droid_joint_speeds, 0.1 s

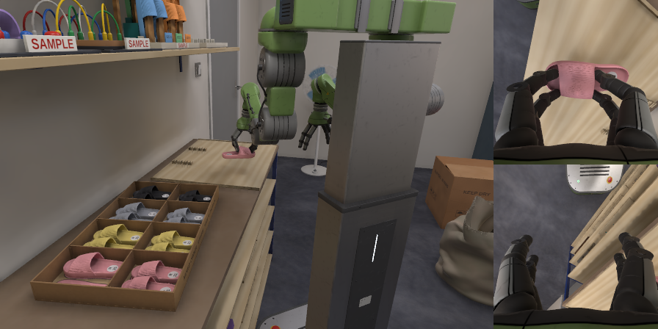R joints -9 -55 92 82 105 165 23, 356 -156 163, 0 0 -100, 0 100 0, 126, tips 18 -74 147, 18 74 147, -18 74 147, -18 -74 147. L joints -14 5 50 59 111 151 27, 543 110 119, 3 10 -99, 20 97 11, 50, tips 18 33 146, 18 -33 146, -18 -33 147, -18 32 146. Torso joints 755. Base. Camera -745 667 575, 85 -38 -36, -40 -92 1

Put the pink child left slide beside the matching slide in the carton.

[0.00, 0.01, 0.00, -0.01, 0.00, 0.00, 0.00, 0.00, 0.000, 0.000, 0.000, 0.000, 0.000, 0.000, 0.000, 0.000, 0.000, 0.000, 0.000, 0.000, 0.50, -0.82, 0.56, 0.37, -0.44, 0.49, 0.19, 0.72, 0.000, 0.000, 0.000, 0.000, 0.000, 0.000, 0.000, 0.000, 0.000, 0.000, 0.000, 0.000, 0.000, 0.000, 0.000, 0.00]
